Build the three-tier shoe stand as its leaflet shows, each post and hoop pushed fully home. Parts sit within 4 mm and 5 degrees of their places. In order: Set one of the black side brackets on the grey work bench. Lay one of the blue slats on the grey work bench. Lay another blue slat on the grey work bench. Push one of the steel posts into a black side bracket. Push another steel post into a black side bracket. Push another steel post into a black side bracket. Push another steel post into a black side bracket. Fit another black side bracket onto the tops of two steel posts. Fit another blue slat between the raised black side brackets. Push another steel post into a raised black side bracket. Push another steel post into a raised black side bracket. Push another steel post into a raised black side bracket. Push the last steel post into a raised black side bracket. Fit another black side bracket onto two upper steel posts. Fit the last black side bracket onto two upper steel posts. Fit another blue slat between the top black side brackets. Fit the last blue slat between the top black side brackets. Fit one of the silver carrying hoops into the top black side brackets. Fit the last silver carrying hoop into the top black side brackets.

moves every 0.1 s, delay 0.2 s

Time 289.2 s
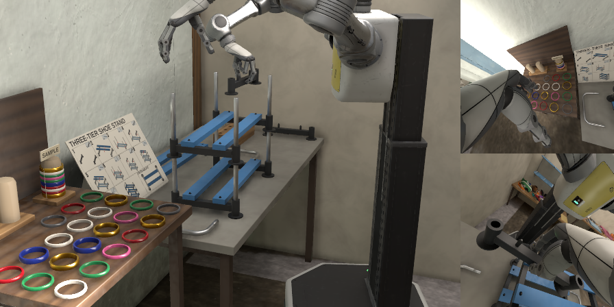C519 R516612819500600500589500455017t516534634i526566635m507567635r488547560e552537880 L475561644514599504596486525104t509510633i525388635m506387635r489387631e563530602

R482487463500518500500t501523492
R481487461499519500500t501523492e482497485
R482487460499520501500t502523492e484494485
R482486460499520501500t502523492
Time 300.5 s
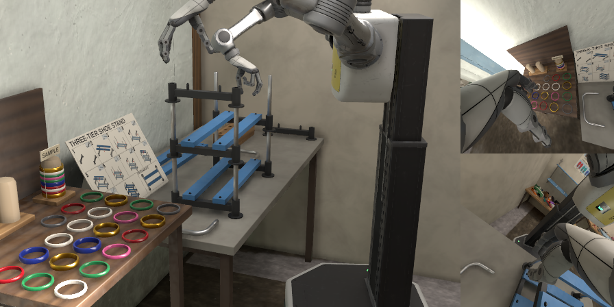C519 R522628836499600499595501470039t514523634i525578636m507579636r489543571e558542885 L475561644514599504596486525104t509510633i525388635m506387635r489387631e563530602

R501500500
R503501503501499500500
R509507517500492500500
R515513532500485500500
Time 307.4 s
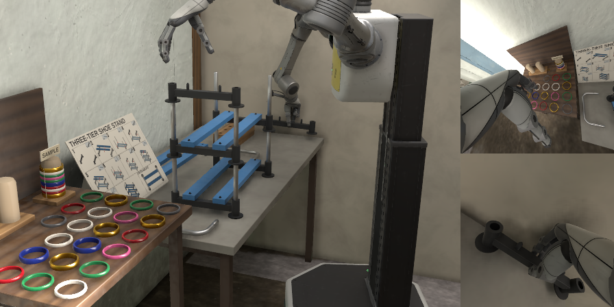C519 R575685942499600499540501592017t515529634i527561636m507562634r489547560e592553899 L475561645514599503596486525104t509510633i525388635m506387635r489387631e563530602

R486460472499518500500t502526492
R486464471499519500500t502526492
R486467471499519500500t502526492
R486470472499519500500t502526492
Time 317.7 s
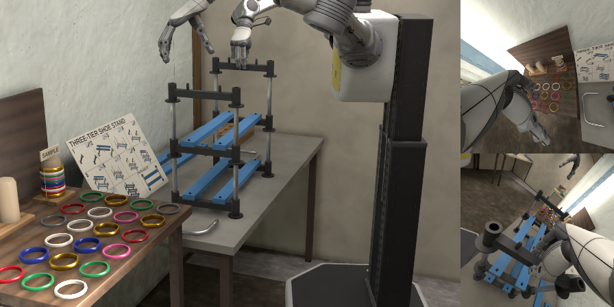C519 R514597809499600500468500405017t515529634i526561636m508561634r489547560e581531892 L475561644514599504596486525104t509510633i525388635m506387635r489387631e563529602

Rt497525492
Rt497525492
R501503500t497525492
R501507500t497525492
R501508500t497525492
R501508500t497525492
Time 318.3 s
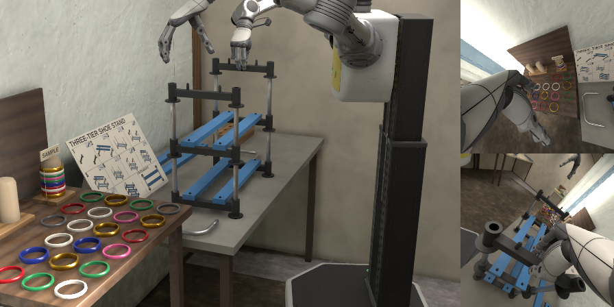C519 R514599809499600500468500405017t515529634i526561636m508561634r489547560e580531892 L475561644514599504596486525104t509510633i525388635m506387635r489387631e563529602

R502508500499500499500t497525492
R502508500t497525492
R501505500500500500500t497525492
Rt497525492
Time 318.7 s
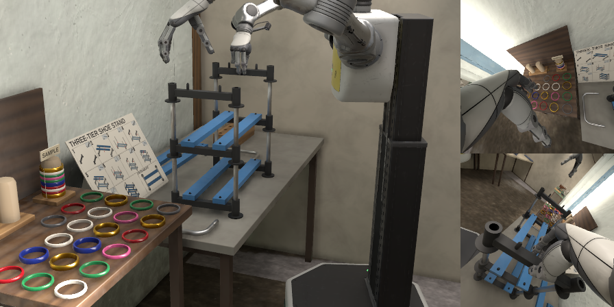C519 R515603809500600499468499405017t515529634i526561636m508561634r489547560e580533892 L475561644514599504596486525104t509510633i525388635m506387635r489387631e563529602

Rt497525492
Rt497525492
Rt497519495i498491497m499492496
Rt499507499i499497499m499497499
Rt500499500i500501500m500501500
hold
Ri500501500
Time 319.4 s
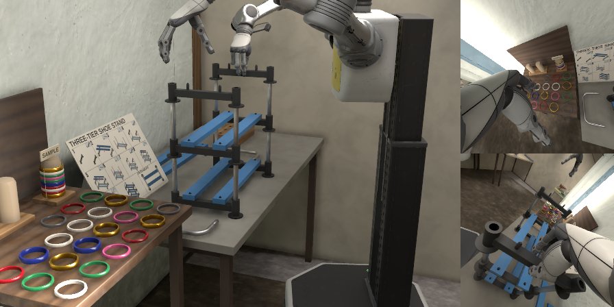C519 R514603809500600500468500405018t515527635i526561636m507562634r489547560e579533892 L475561644514599504596486525104t509510633i525388635m506387635r489387631e563529602

Rt500500499i500501500m500501500
Rt500498500i500503500m500503500
Rt499495500i500508500m500510501r500499503
Rt499493500i500514500m500513501r500499506
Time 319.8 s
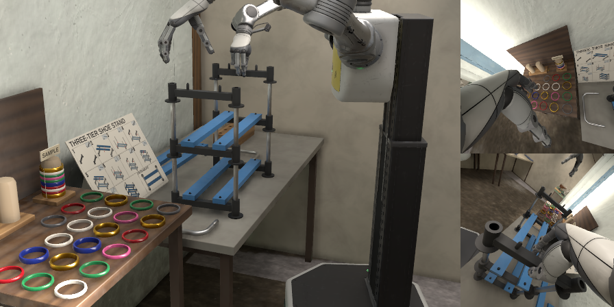C519 R514603809500600500468500405022t514526634i526564636m508564634r489547560e579533892 L475561644514599504596486525104t509510633i525388635m506387635r489387631e563530602

Rt499497500r500499506
Rt500501500m499505501r500499506
Rr500498505
Rt500503500
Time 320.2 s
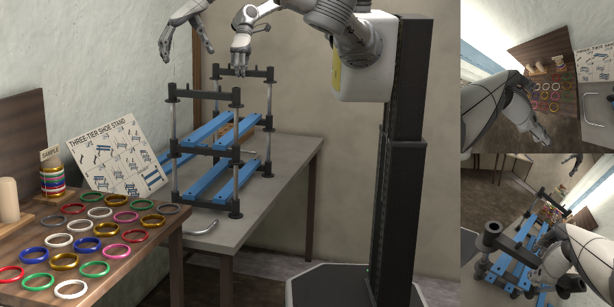C519 R515603809500600500468500405040t514521634i526577636m507577635r489545567e579533892 L475561644514599504596486525104t509510633i525388635m506387635r489387631e563529602

Rr500499502
hold
hold
R501487501
R501474501
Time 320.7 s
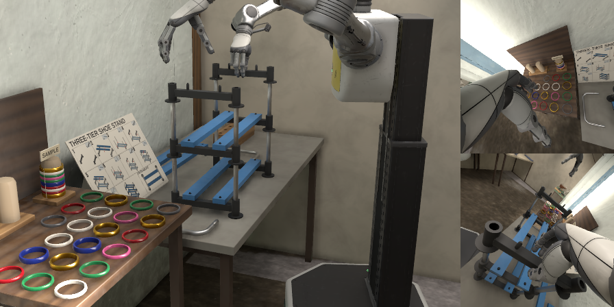C519 R515603809500600500468500405038t514524634i526578636m507577635r489543571e579533892 L475561644514599504596486525104t509510633i525388635m506387635r489387631e563529602

R501465501
R500462502t500499500m500501500
R495465509t499496500i500504500m500505500
R491472515t499492500i500508500m500508500e503492498
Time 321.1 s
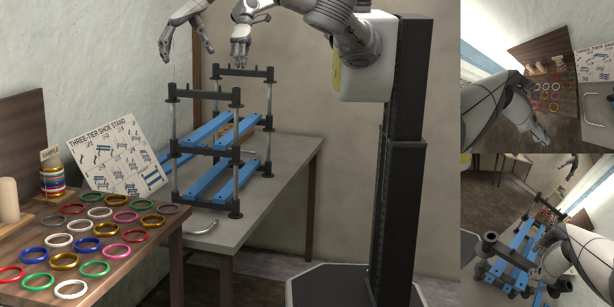C519 R514588810500600500468499405038t514524634i526578636m507578635r489543571e582530892 L475561644514599504596486525104t509510633i525388635m506387635r489387631e563529602

R490482517t498490500i500510500m500510500
R491491516t499492500i500508500m500508500
R495498510
hold
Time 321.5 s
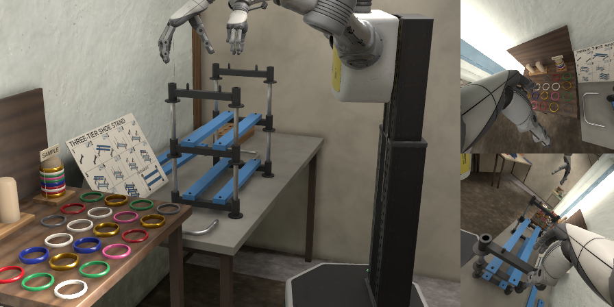C519 R510581816500600499468499405058t513514634i526588636m507588636r489543571e584528892 L475561644514599504596486525104t509510633i525388635m506387635r489387631e563530602

hold
hold
R501499500 B501501500
B507506500
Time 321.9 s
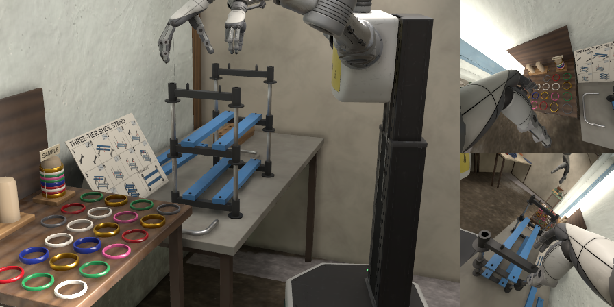C519 R509582817500600499468499405061t512513634i526589636m507590635r489543571e584528892 L475561644514599504596486525104t509510633i525388635m506387635r489387631e563530602

B519515500
B530524500
B537530500
B540532501
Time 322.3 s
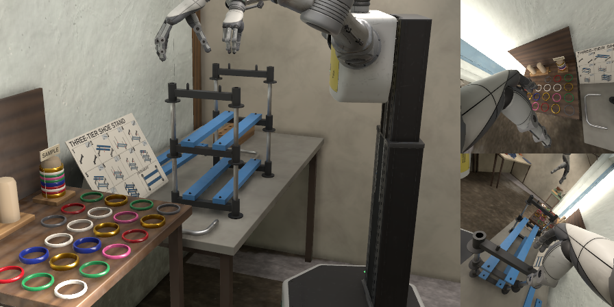C519 R503581813500600499468499405061t512512634i526589636m507590635r489543571e576528886 L469560640513599503596486525104t509510633i525388635m506387635r489387631e555530597

B537530501
B528522500
B515512500
hold
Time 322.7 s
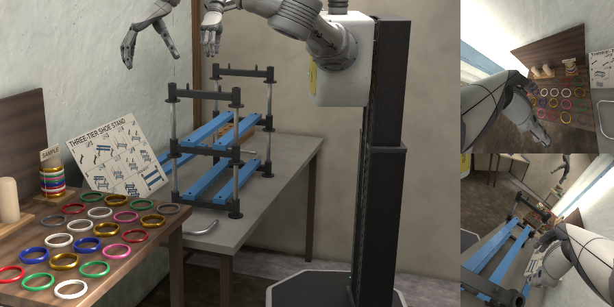C519 R484582799501600500468500405061t512512634i526589636m507590635r489543571e561528875 L450562625514599504596485525104t509510633i525388635m506387635r489387631e540530586

hold
hold
hold
hold
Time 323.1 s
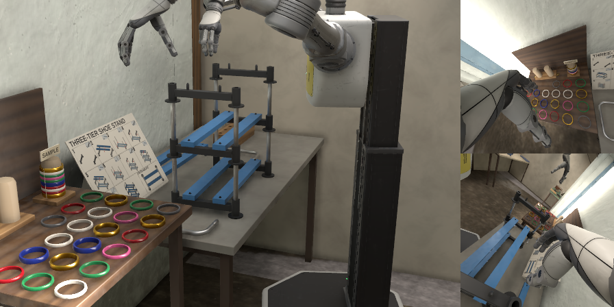C519 R486581800500600499468499405061t512512634i526589636m507590635r489543571e560528874 L452560627513599503596486525104t509510633i525388635m506387635r489387631e539529585

hold
hold
hold
hold
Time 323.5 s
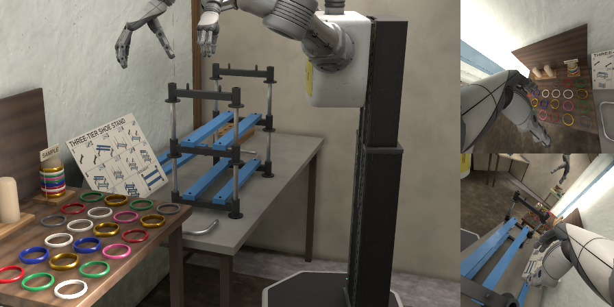C519 R484582799500600500468500405061t512512634i526589636m507590635r489543571e559528874 L450561626514599504596485525104t509510633i525388635m506387635r489387631e539530585

R500500502
R493502510500502500500
R487504520500505500500
R482509530500508500500
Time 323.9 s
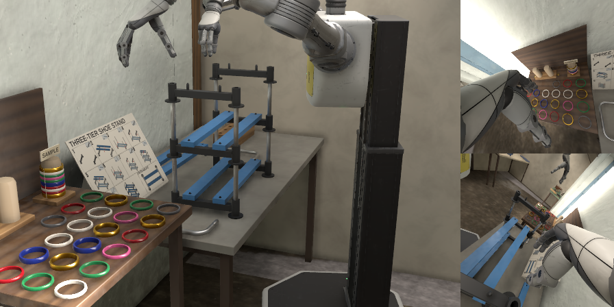C519 R484582801500600499467500406061t512512634i526589636m507590635r489543571e559528874 L451561626514599504596486525104t509510633i525388635m506387635r489387631e539530585

R479515537500510500500
R477521540500512500500
R476524540500514501500
R476527538501515501500
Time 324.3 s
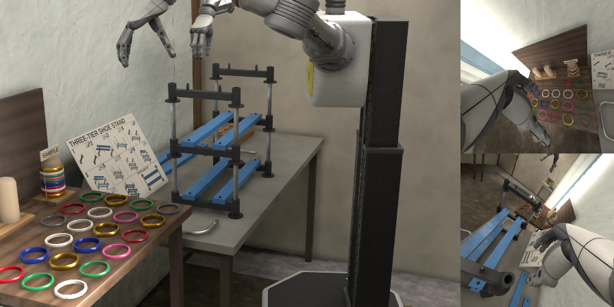C519 R474588816501600499454499411061t512512634i526589636m507590635r489543571e560531875 L451561626514599504596486525104t509510633i525388635m506387635r489387631e539530585

R477529538501517501500
R479530537501518501500
R481531536501518501500
R482532534501518501500
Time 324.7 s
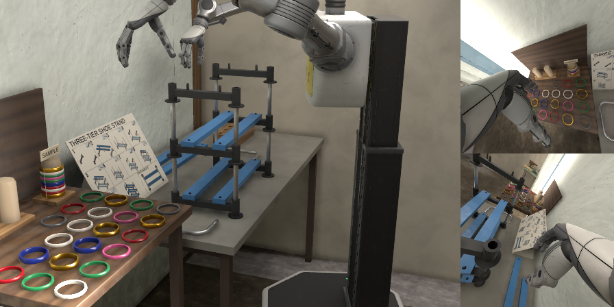C519 R464601832501600499434500425061t512512634i526589636m507590635r489543571e559534876 L451561626514599504596486525104t509510633i525388635m506387635r489387631e539530585

R484534532501519501500
R485535531501519501500e490507499
R486535530501519501500
R488535528501519501500
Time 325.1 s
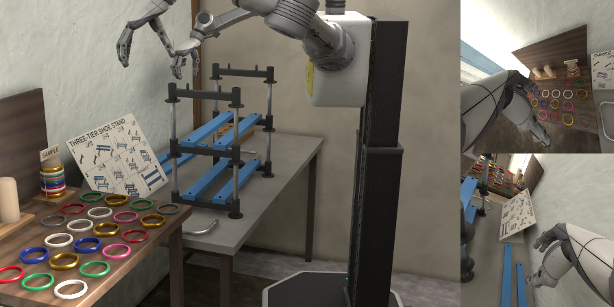C519 R456617848501600499415500448061t512512634i526589636m507590635r489543571e556538876 L451561627514599504596486525104t509510633i525388635m506387635r489387631e539530585

R489537527501519501500
R490539527501519501500
R491540526501519501500
R492541525501519501500
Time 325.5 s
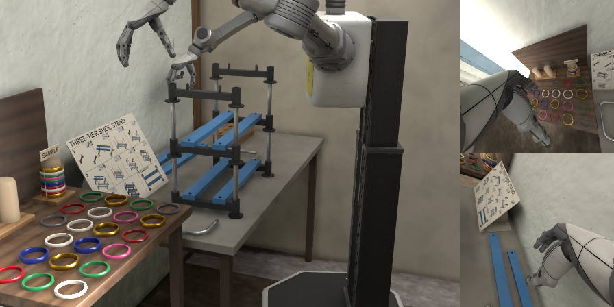C519 R451632859501600499405501470061t512512634i526590636m507590635r489543571e551543876 L451561626514599504596486525104t509510633i525388635m506387635r489387631e539530585

R493542525501519501500
R493544525501518501500
R493546524501518501500
R493547523501517501500
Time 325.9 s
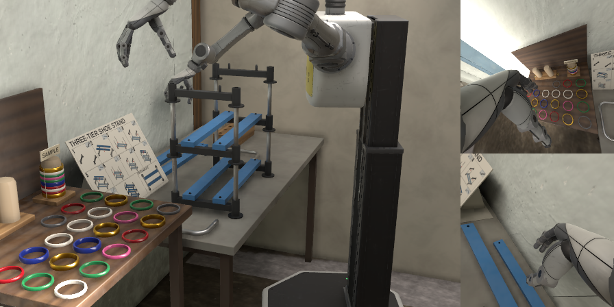C519 R448650870501600499400501497061t512512634i526590636m507590635r489543571e544551874 L451561626514599504596486525104t509510633i525388635m506387635r489387631e539530585

R494547521501516501500
R495547519501515501500
R495546516501513501500
R496541512501510501500
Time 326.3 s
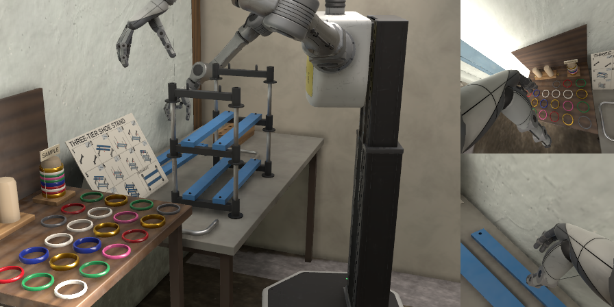C519 R445670880501600499402501521061t512512634i526590636m507590635r489543571e535564871 L451561627514599504596486525104t509510633i525388635m506387635r489387631e539530585

R497535508501508501500
R499527504501506501500
R500519501501504501500
R500510500
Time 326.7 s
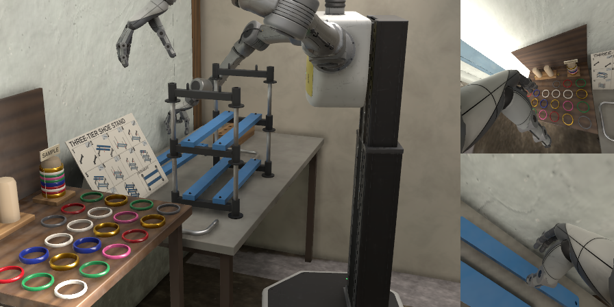C519 R443687884500600499406501533061t512512634i526590636m507590635r489543571e531577867 L451561627514599504596486525104t509510633i525388635m506387635r489387631e539530585

hold
R500500499
R501499499500501500500
hold
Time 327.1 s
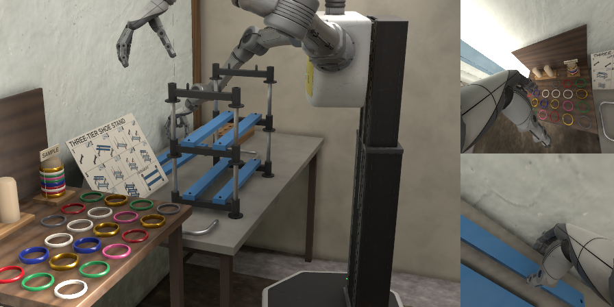C519 R443689884500600500406500534061t512512634i526590636m507590635r489543571e530580866 L451561627514599504596486525104t509510633i525388635m506387635r489387631e539530585

hold
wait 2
R500499499
hold
hold
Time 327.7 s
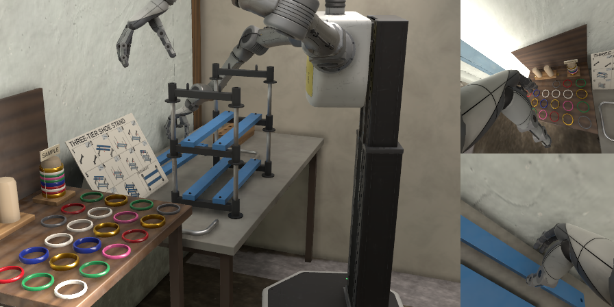C519 R443689884500600500406500535061t512512634i526590636m507590635r489543571e530579866 L451561627514599504596486525104t509510633i525388635m506387635r489387631e539530585

hold
R501508500
R500518499
R501524499
R501523499501500501500
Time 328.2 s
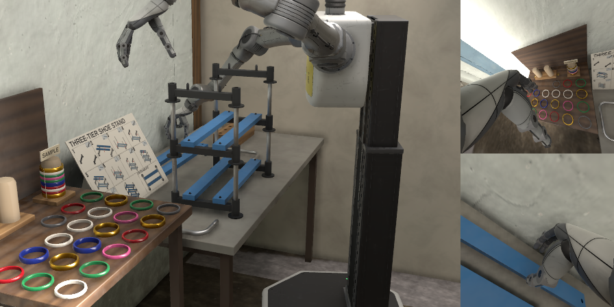C519 R443692884500600500406500535061t512512634i526590636m507590635r489543571e530584865 L451561626514599504596486525104t509510633i525388635m506387635r489387631e539530585

R501519499
R501514499
R501507499
hold
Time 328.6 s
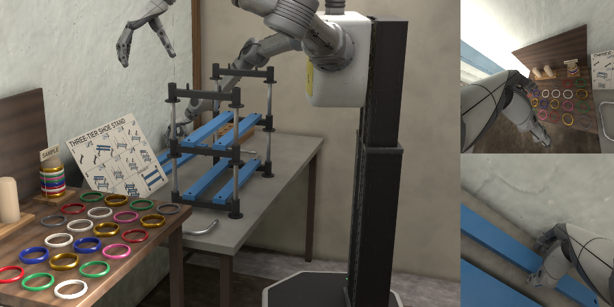C519 R443702884500600500406500535061t512512634i526590636m507590635r489543571e531594862 L451561627514599504596486525104t509510633i525388635m506387635r489387631e539530585

hold
Rt501504500i499499500m500498500
R501499500t501507500i499495500m500495500
Rm500495500
Rt501505500i500495500m500495500
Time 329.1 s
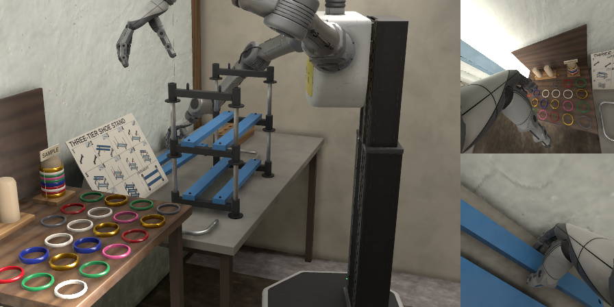C519 R443702884500600500406500535059t513514634i526589636m507589636r489543571e531595861 L451561626514599504596486525104t509510633i525388635m506387635r489387631e539530585

Ri500495500m500495500
Rt501504500i500494500m500495500
Ri500494500m500495500
Rt500499500i500494500m500495500
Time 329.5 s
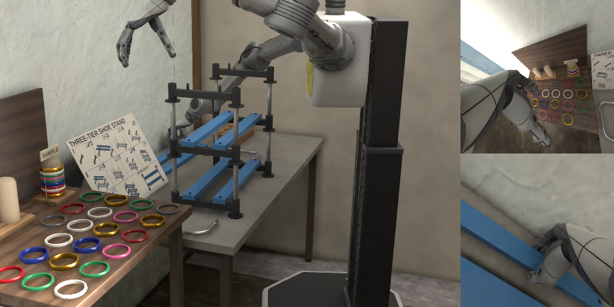C519 R443702884500600500406500535047t513519634i525582636m507582636r489543571e531595861 L451561626514599504596486525104t509510633i525388635m506387635r489387631e539530585

Ri500498500m500498500
Rt501511498i500495499m500496499r500500499
Rt502523495i499492497m500493497r500500497
Rt503530493i499488497m500489496
R501498499t502527493i499487497r500500497
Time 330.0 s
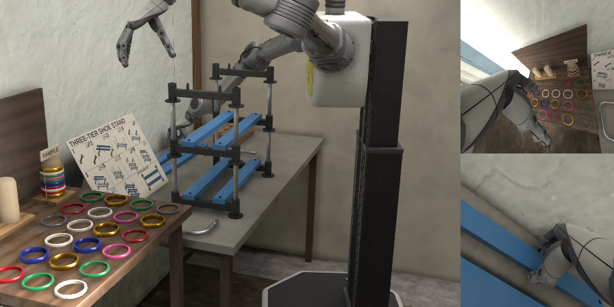C519 R443702884500600500406499535041t514521634i525578636m507578635r489543570e531595861 L451561626514599504596486525104t509510633i525388635m506387635r489387631e539530585

R500492499t502527493i499486497m499488496r500500497
R500486500t502526493r500500497
R501483500t502526493r500500497
R501484500t502526493r500501497
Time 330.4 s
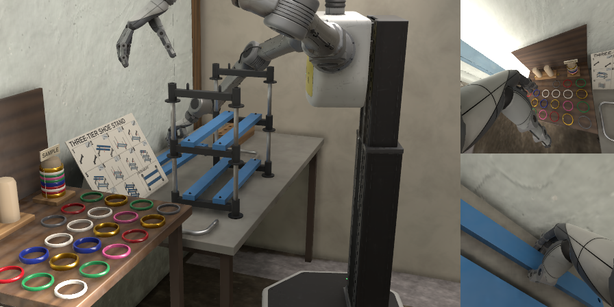C519 R442701884499600501406499535040t514522634i526578635m507578635r489543566e531592862 L451561627514599504596486525104t509510633i525388635m506387635r489387631e539530585

R501490500t502526493r500501497
R501495500t502526493r500501497
Rt502526493r500501498
Rt502526493
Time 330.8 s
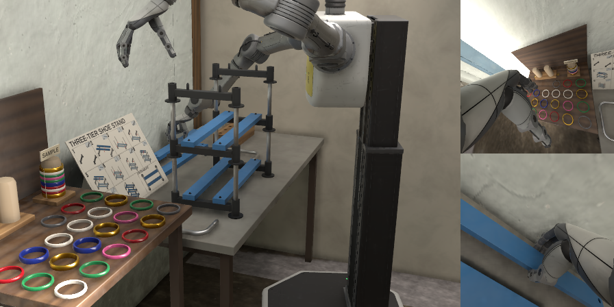C519 R443696884499600501406499535040t514522634i526578635m506578635r489544562e530587864 L451561626514599504596486525104t509510633i525388635m506387635r489387631e539530585

Rt502526493r500502499
R501494499t502526493e500498499 L502495499e497496501
R501486500t502526493m500488496e500491499 L502487499e497488501
R501478500t502526493e499482499 L502479500e496482501
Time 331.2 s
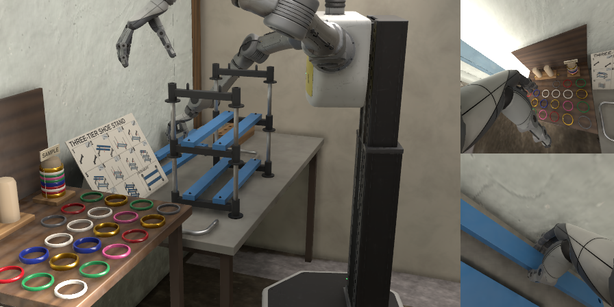C519 R443695884500600500406499535040t514522634i526578635m506578635r489547560e530587864 L451560626514599504596486525104t509510633i525388635m506387635r489387631e539529585

R501473500t502526493e498476500 L502474500e496479502
R501474499t502526493e498478499 L501476499e496480502
R501477499t502526493e498481499 L501478499e496481501
R501480500t502526493e499483498 L501481500e497481501
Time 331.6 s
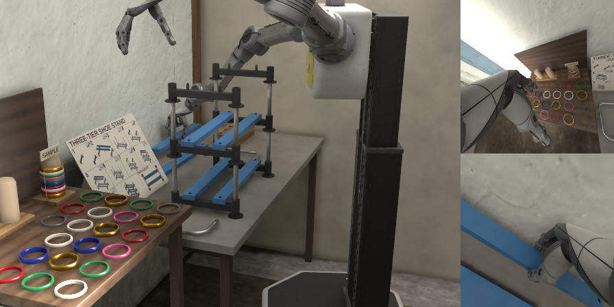C519 R443686884499600500406499535040t514522634i526577635m507578635r489547560e530577864 L451551626514599504596486525104t509510633i525388635m506387635r489387631e539521585

R501479500t502526493e499483499 L501480500e497481501
R501479500t502526493e499483499 L502480499e497482501
R501481500t502526493e499485498 L502482499e497483501
R501486499t502526493e500492496 L502488500e498483500
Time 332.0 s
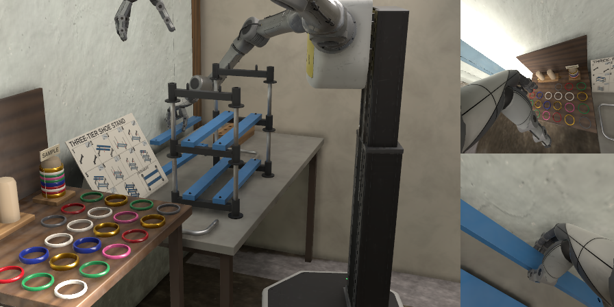C519 R443678884499600500406499535040t514522634i526577635m507578635r489547560e530569864 L451542626514599504596486525104t509510633i525388635m506387635r489387631e539512585

Rt502526493e500499496 L501495500
Rt502526493
Rt502526493
Rt502526493
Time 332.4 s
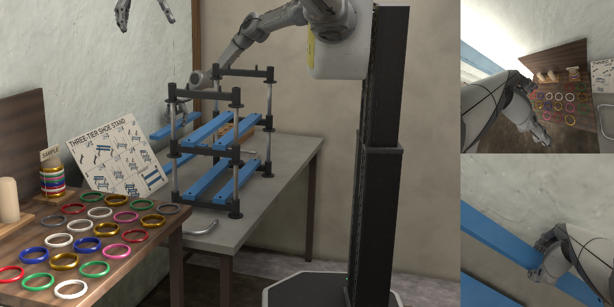C519 R443675884500600500406500535040t514522634i526577635m507578635r489547560e530566864 L451540627514599503596486525104t509510633i525388635m506387635r489387631e539508585

Rt502526493
R502493499500499500500t502526493
R503482496500498500500t502526493
R504470491500497500500t502526493
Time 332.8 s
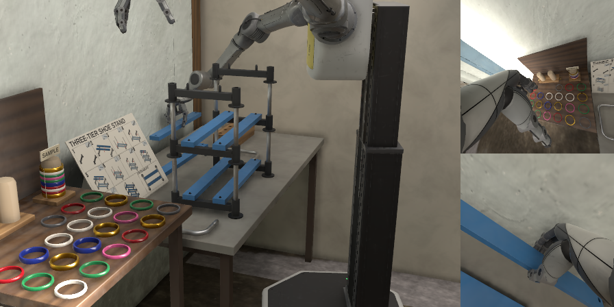C519 R443674884500600500406499534040t514522634i526577635m507578635r489547560e530565864 L451539627514599504596486525104t509510633i525388635m506387635r489387631e539508585

R505459484500494500500t502526493
R507453478500491500500t502526493
R509451474499490499500t502526493
R510451472499489499500t502526493
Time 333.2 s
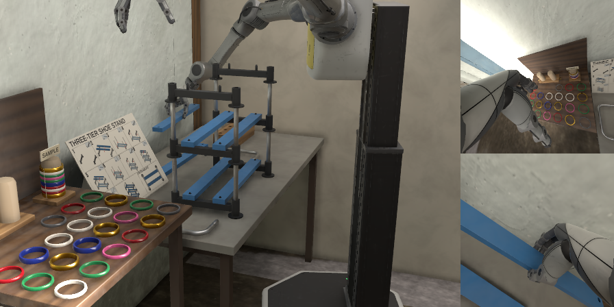C519 R444659878499600501404499526040t514522634i526577635m507578635r489547560e531547868 L451539627514599504596486525104t509510633i525388635m506387635r489387631e539508585

R510452470499487499500t503526493
R510453469499486499500t503526493
R511453469499486499500t503526493
R511453468499485499500t503526493
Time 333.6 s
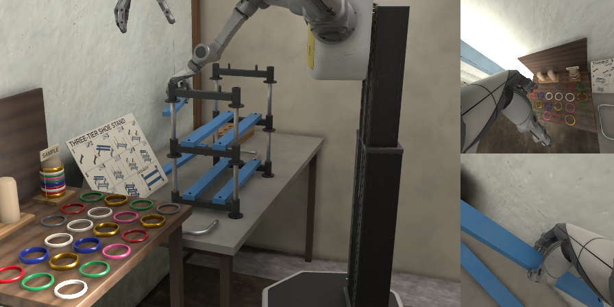C519 R449639866499600501400499509040t514522634i526577635m507578635r489547560e536528870 L451539627514599504596486525104t509510633i525388635m506387635r489387631e539508585

R511454467499484499500t503526493
R511454467500484499500t503526493e513472499
R511455467500483499500t503526493e514474499
R511454466499482500500t503526493e515480500
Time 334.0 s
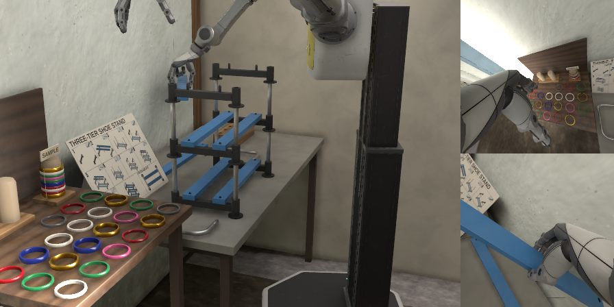C519 R453621852499600501401500487040t514522634i526577635m507578635r489547560e543514871 L451539627514599504596486525104t509510633i525388635m506387635r489387631e539508585

R511455466499482500500t503526493e517489503
R511455466499482499500t503526493e518495505
R512456467499481499500t503526493e515498504
R512455468499481499500t503526493e511499503
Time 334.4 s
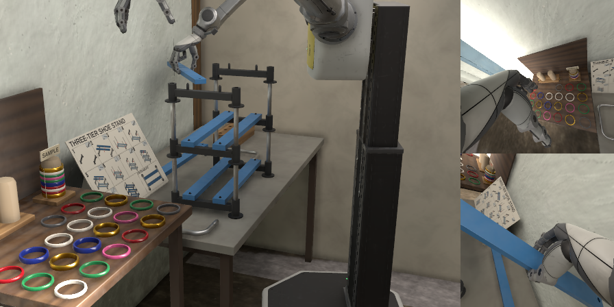C519 R458600837499600500409499458040t514522634i526577635m507578635r489547560e551507872 L451539626514599504596486525104t509510633i525388635m506387635r489387631e539508585

R511455468500481499500t503526493e507496501
R511456468500481499500t503526493
R511456468499480499500t503526493
R511456469499480500500t503526493
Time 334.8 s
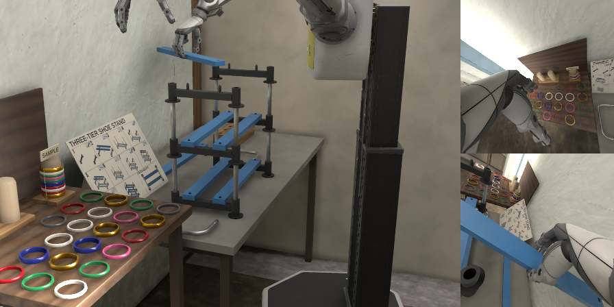C519 R463582823500600500424500435040t514522634i526577635m507578635r489547560e556505873 L451539627514599504596486525104t509510633i525388635m506387635r489387631e539508585

R511456470499481500500t503526493
R511456471500481499500t503526493
R511456472500480499500t503526493
R510456472499480499500t503526493
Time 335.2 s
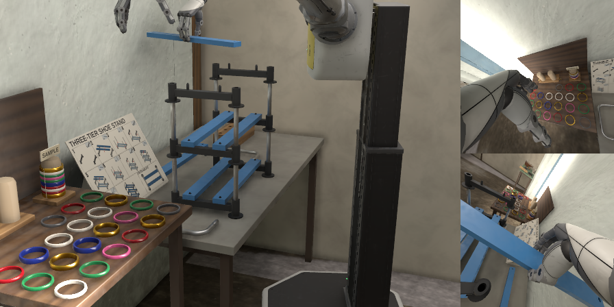C519 R467564811500600500445500416040t514522634i526577635m507578635r489547560e555502871 L451539627514599504596486525104t509510633i525388635m506387635r489387631e539508585

R510457472499481499500t503526493
R510456473500481500500t503526493
R510456474500480500500t503526493e482484486
R509462478500483500500t503526493
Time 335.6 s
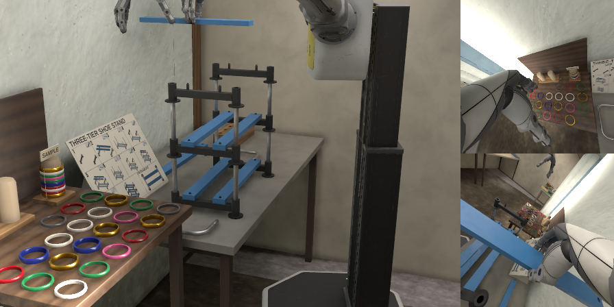C519 R470548801500600500468500405040t514522634i526577635m507578635r489547560e550498868 L451539626514599504596486525104t509510633i525388635m506387635r489387631e539508585

R506478488500491499500t503526493
Rt503526493
R501498501t503526493
Rt503526493
